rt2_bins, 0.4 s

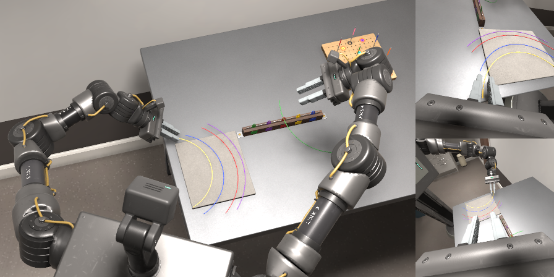R 657 -245 1114, -27 76 -59, 94 34 0, 26. L 598 111 829, 13 -73 -67, -98 -18 0, 13. Base. Camera -308 -214 2483, 48 12 -87, 26 -96 2

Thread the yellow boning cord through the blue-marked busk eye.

0 128 128 128 128 128 128 195 127 131 124 128 128 131 253 128 128 128
